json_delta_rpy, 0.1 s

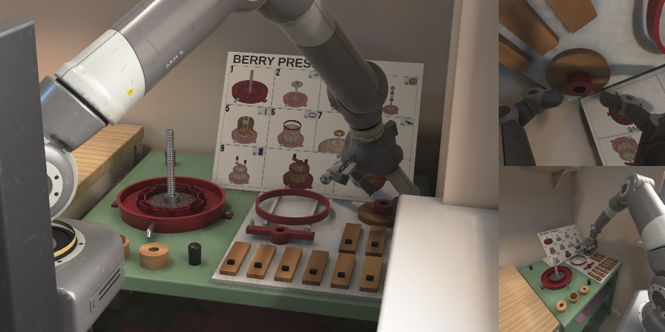R 684 -414 50, 42 -18 -89, 57 82 10, 49, tips 0 -38 160, 30 125 156, 0 35 161, -30 125 156. Base. Camera -818 -510 683, 91 22 -36, 24 -97 1

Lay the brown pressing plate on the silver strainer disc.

{"arm": {"position": {"x": 0.0, "y": -0.1, "z": -3.6}, "grip": 0.31, "thumb": {"thumb_x": 0.0, "thumb_y": 2.5, "thumb_z": -1.0}, "middle": {"middle_x": 0.0, "middle_y": -2.4, "middle_z": -0.3}}}
